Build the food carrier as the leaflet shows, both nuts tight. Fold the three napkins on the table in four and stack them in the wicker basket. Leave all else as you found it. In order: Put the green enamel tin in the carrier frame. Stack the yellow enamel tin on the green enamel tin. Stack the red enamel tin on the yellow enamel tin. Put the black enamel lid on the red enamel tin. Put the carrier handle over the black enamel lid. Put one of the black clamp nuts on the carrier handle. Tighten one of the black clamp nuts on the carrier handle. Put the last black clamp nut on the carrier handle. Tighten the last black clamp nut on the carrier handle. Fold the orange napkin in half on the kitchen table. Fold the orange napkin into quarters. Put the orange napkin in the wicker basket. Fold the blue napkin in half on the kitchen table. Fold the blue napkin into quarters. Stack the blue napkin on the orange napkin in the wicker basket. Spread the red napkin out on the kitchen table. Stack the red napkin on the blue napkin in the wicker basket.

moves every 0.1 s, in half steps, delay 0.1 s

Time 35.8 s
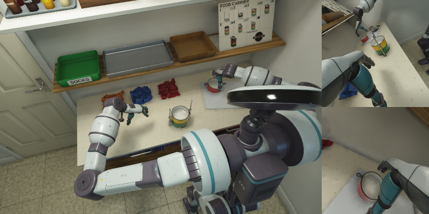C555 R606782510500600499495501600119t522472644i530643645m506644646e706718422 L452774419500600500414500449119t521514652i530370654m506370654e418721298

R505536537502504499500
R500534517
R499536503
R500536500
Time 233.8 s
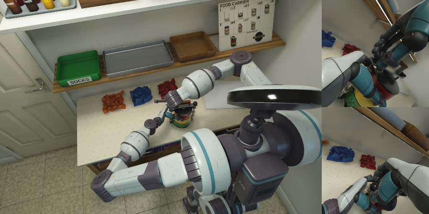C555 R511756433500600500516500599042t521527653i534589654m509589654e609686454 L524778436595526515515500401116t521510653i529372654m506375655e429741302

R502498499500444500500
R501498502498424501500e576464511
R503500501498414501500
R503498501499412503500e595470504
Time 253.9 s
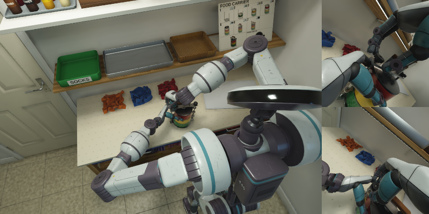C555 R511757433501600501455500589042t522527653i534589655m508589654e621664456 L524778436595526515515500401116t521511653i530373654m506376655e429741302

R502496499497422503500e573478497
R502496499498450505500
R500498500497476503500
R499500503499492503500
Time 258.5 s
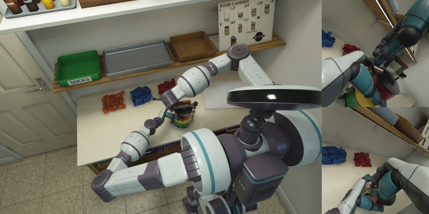C555 R511756433500600500535500594019t523537653i534574654m509578655e601674453 L524778436595526515515500401116t521511653i530373655m506376655e429741302

hold
Rt500499500i499501500
R500500500m500500499
Rt500497500i499502500m500502500
Rt499493500i500509500m500508500
Rt499490500i500513500m500511500
Rt499494500i500513499m500508499
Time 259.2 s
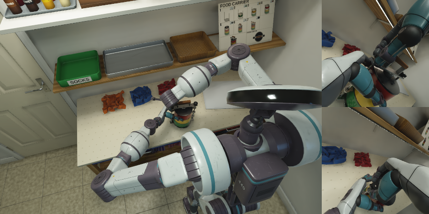C555 R511756433500600500534500594032t522531653i533582655m509584655e601674453 L524778436595526515515500401116t521511653i530373655m506376655e429741302

Rt500498500i500505500m500503500
hold
R500500500500498500500
R500500500500486500500i500499500m500499500
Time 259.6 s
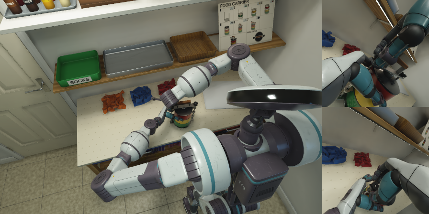C555 R511756433500600500534500594043t522527653i534590655m509590655e601674453 L524778436595526515515500401116t521511653i530373655m506376655e429741302

R500500500500466500500i500499500
R501500502500436500500e552468509
R501498502498410501500e579458512
R503498501499398503500e600458511
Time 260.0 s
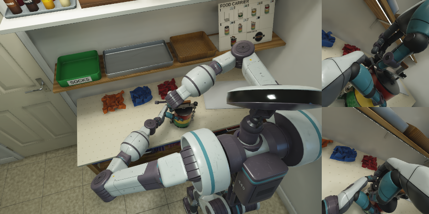C555 R511757433501600500510500600042t522527653i534589655m509589655e607670454 L524778436596526515515500401116t521511653i530373655m506376655e429741302

R502500499497396503500
R500498500497394503500e610472505
R503500501497398503500 Lt501475505i499510503
R502496499498422505500e573478497
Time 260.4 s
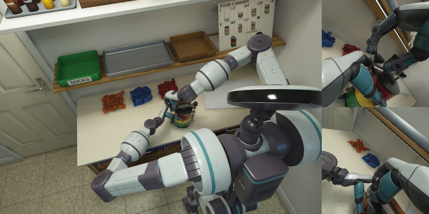C555 R511757432502600500439501579042t522527653i534589655m509589655e626662456 L524778436595526515515500401116t521511653i530373655m506376655e429741302

R500496500498450505500
R500498500497476503500
R501500502499492503500
hold
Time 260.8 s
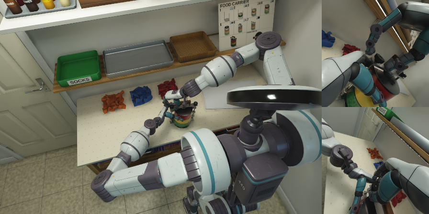C555 R512756432500600500412500547042t522527653i534589655m509589655e636659456 L524778436596526515515500401116t522512652i529373655m506376655e429741302

Rt500501500i500498500m500498500
R498498501t500505500i500495500m500495500
Rm500495500
Ri500495500m500495500
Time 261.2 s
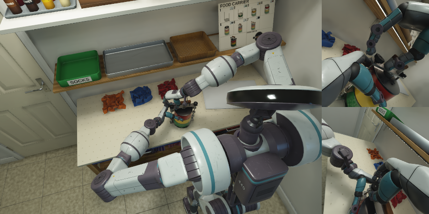C555 R511756432500600500412499547036t522530653i534586655m509586655e637659456 L524778436596526515515500401116t522512652i529373655m506376655e429741302

Rt499504500i500495500m500495500
Ri500495500m500495500
Rt500504500i500495500m500495500
Rt500499500i500495500m500495500
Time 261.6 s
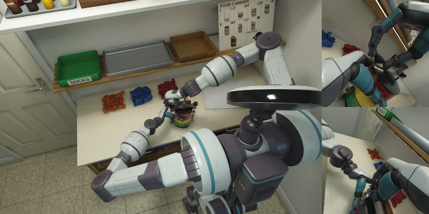C555 R511756432500600500412499547026t521533653i534580655m509580655e637659456 L524778436596526515515500401116t522512652i529373655m506376655e429741302

Ri500495500m500494500
Ri500495500m500500499
Rt500506499i500498499m499497498 Lt499474505
Rt501516497i499495498m499493497
Rt502521495i499493497m499491497
Rt502518495
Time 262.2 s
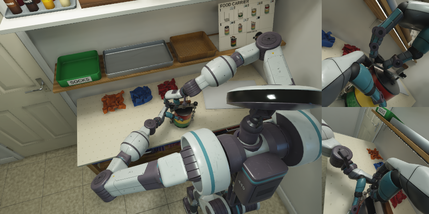C555 R511756432500600500412499547022t521534653i534575654m509577654e637659456 L524778436596526515515500401116t522511652i529373655m506376655e429741302

R500500500500502500500t502518495i498491497m500490496
R500502500499516498500
R500502500499530498500t501517495
R500502500500538500500e475512502
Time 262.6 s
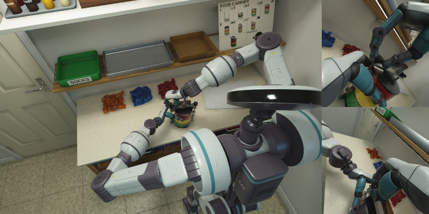C555 R512756432500600500414500551020t522536653i534575654m509577654e636660456 L524778436596526515515500401116t521511652i529373655m506376655e428741302

R500502500500540500500t501520494i498490497m499489496
R500500500500538500500t501522493i498489496m499488495
R500502500502538499500t501525492i498488496m499487495
R500502500501538497500e460506500
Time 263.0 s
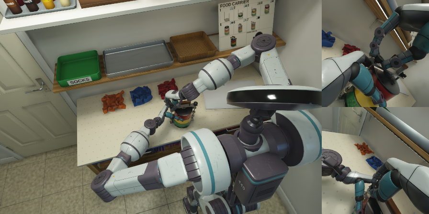C555 R511756432499600499432500573019t522536653i533575654m509576654e631663456 L524778436596526515515500401116t521511652i529373655m506376655e429741302

R500500500501538497500t501522494i498489497m499488496
R500500500501540497500t501524492i498488496m499487495
R500502500500540500500t501522493i498490496m500488495e457508498
R500502500500538500500t501525492i498488496m500487495
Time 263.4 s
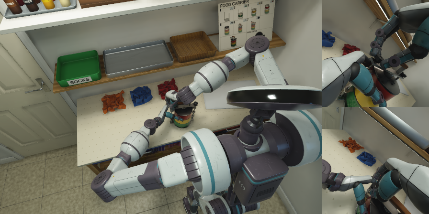C555 R511756432500600500455500589019t522536653i534574654m508576655e623665456 L524778436596526515515500401116t521511652i529373655m506376655e429741302

R500500500501538497500
R500500500501538497500
R500502500501538497500
R500500500499538498500e459512493
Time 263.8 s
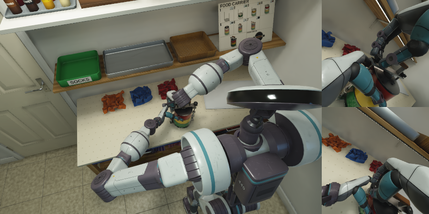C555 R511756433500600500479500598019t522536653i534574654m509576655e615668455 L524778436596526515515500401116t521511652i529373655m506376655e429741302

R499500498499538498500
R499502498500540500500
R499500498500540500500e464516494
R500500500499538498500
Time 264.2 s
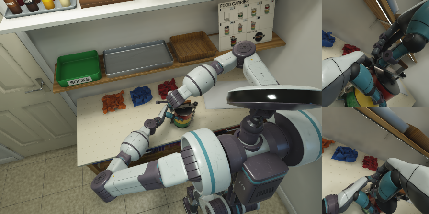C555 R511756433499600500511500599019t522537653i534574654m509576655e607671454 L524778436596526515515500401116t521512652i529373655m506376655e429741302

R499500498501534497500
R499500498500522500500
R499500498500508500500
hold
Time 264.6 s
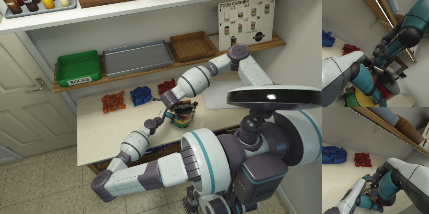C555 R511756433500600500534500594019t522537653i534574654m509576655e602675453 L524778436596526515515500401116t521512652i529373655m506376655e429741302

hold
Rt501518495i498491497m499490496
Rt500506499i499497499m500496499
Rt500499500i500501500m500501500
hold
Ri500501500m500501500
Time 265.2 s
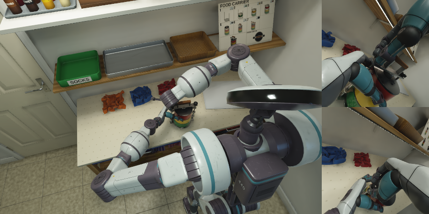C555 R511756433500600501534500594022t522535653i534576655m509578655e602675453 L524778436595526515515500401116t521512652i529373655m506376655e429741302

R500502500t500499500
Rt500497500i500502500m500502500
Rt500493499i500509499m500508499
Rt500491500i500512499m500513499 Lt498473505i500509503
Rt500494500i499512499m500510499
Ri499505501m500504500
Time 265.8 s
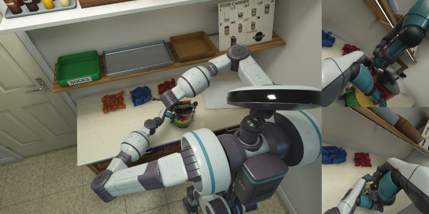C555 R511756432500600500534500594036t522529653i534584654m509585655e602675453 L524778436595526515515500401116t521511652i529374655m506376655e429741302

Rt500501500i499501501
R500500500500498500500t500501500
R503500501500486500500i500499500m500499500
R504500501500466500500
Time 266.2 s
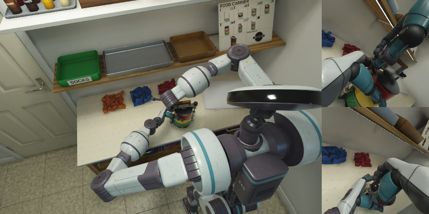C555 R511756432500600500534500594042t522527653i533589655m509590655e602675453 L524778436596526514515500401116t521511653i529374655m506376655e428741302

R503500501498436501500e554464508
R503500501498410501500
R503498501499398503500e600458511
R502502499499396503500
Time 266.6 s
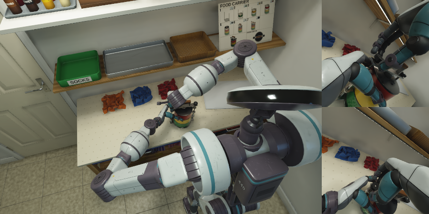C555 R512756433501600500491500600042t522527653i534589655m509589655e612668455 L524778436595526515515500401116t521511653i529374655m506375655e429741302

R501498502497396503500e610472503
R501498502497398503500
R500496500497420503500e573476497
R501500497497450503500
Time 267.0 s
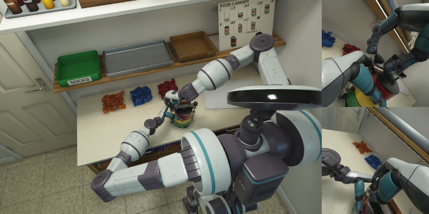C555 R512756432502600501426501567042t522527653i534589655m509589655e632662456 L524778436595526515515500401116t521511653i529373654m506375655e429741302

R497498499497476503500
hold
hold
Rt500501500i500497500m500498500
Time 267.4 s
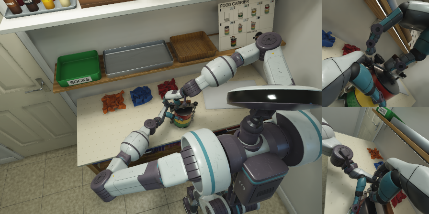C555 R512756432501600501412500547042t522527653i534589655m509589655e637660456 L524778436596526515515500401116t521510653i529373654m506375655e428741302

Rt500504500i500494500m500495500
Rm500495500
Rt500504500i500494500m500495500
Rt499503500i500494500m500495500
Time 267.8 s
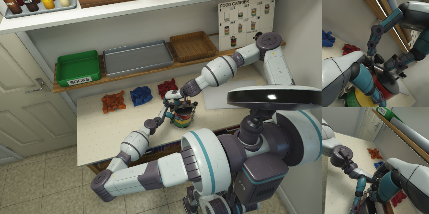C555 R512756432500600500412500548034t522530653i534584655m509585655e637660456 L524778436596526515515500401116t521510653i529373654m506375655e428741302

Rt499503500i500494500m500495500
Rt500504500i500494500m500495500
Rt500504500i500494500m500495500
Rt500504500i500499500m500499500
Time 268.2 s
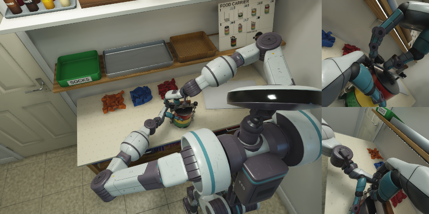C555 R512756432500600500412500548026t521533653i534578655m509580655e637660456 L524778436596526515515500401116t521510653i529373654m506375655e428741302

Rt500503499i499496499m500498499
Rt501513497i499492497m500493497
Rt502522493i498487495m499488495
R501500502500502500500t503524492i498486495m499487494
R501500502500516500500t502525492e492502501
R501500502500530500500m500487495
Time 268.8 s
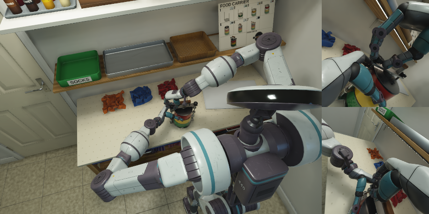C555 R512756432500600500412500548019t522537653i534575654m508578654e637660456 L524778436596526515515500401116t521510653i529373654m506375655e428741302

R501500502502538499500i497487496
R501500502502538499500
R501500502502538499500e467508501
R503502501500538500500
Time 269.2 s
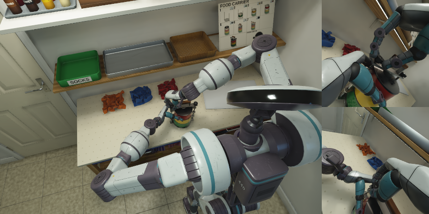C555 R511756432500600500429500570019t522537653i534574655m509578654e633663456 L524778436596526514515500401116t521510653i529373654m506375655e428741302

R502500499499540498500
R503500501501540497500e458506500
R503502501501538497500
R503500501501538497500 Lt499475505i500510503m500514501
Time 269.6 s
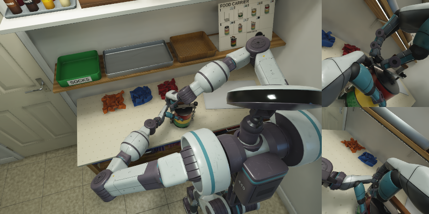C555 R511756432499600500452500588019t522537653i534574655m509578654e625665456 L524778436596526514515500401116t521510653i530373654m506375655e428741302

R503500501501538497500e458506496
R503500501502538499500
R504500499501540497500
R504502499499540498500e458512496
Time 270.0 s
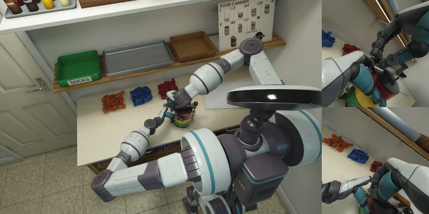C555 R511756432499600500479500598019t522537653i534574655m509578654e617667456 L524778436596526515515500401116t521510653i530373654m506375655e429741302

R502502499499538498500
R503500501501538497500
R504500501501538497500
R504500499499538498500
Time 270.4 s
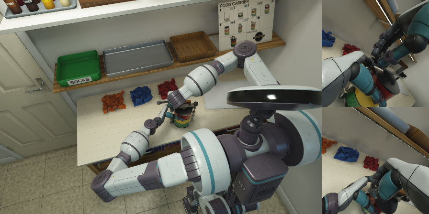C555 R512756433499600500507500600019t522537653i534574655m509577654e610671455 L524778436596526515515500401116t522510653i530373654m506375655e429741302

R502500499499538498500e468516493
R502500499499536498500
R502500499501524497500
hold
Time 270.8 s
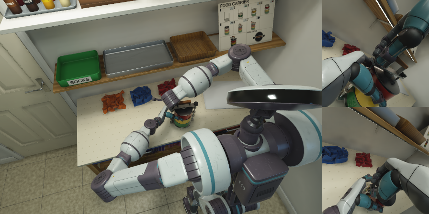C555 R512756432500600500531500595019t522537653i534574655m509577654e603675453 L524778436596526515515500401116t522510653i530373654m506375655e429741302

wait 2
Rt500512497i499494498m499494498
Rt499500500i500499500m500499500
Rt500499500i500501500m500501500
hold
Rt500500499i499501500m500501500
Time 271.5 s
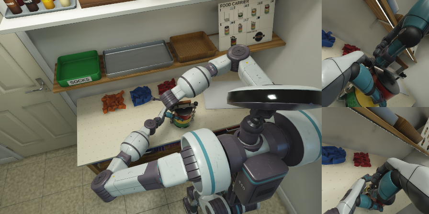C555 R512756433500600501535499594023t522534653i535576655m509578655e602676453 L524778436596526515515500401116t522510653i530373654m506375655e429741302

Ri499501500m500501500
Rt499496500i499505500m500505500
Rt499492500i500511499m500508499
Rt499489501i499513499m500509500
Rt499495500i500509499m500506500
